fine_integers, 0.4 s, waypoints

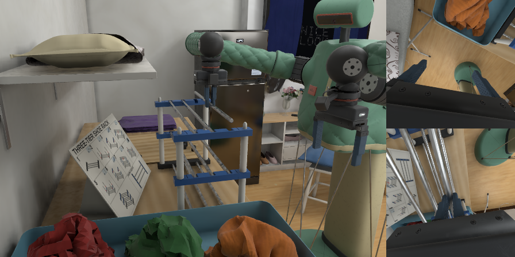R 691 100 334, 0 0 -100, -100 5 0, 11. L 529 563 305, 0 0 -100, 13 -99 0, 110. Base. Camera 1060 1152 590, -27 -92 -30, -96 28 -1
69113,9969,33443,-21615,22793,-55,1133,52897,56309,30507,31343,1973,-21,11000,0,0,0

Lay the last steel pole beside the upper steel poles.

69130,10628,33333,-21619,22752,-25,34,52917,56250,30516,31345,1880,-35,11000,1,60,7
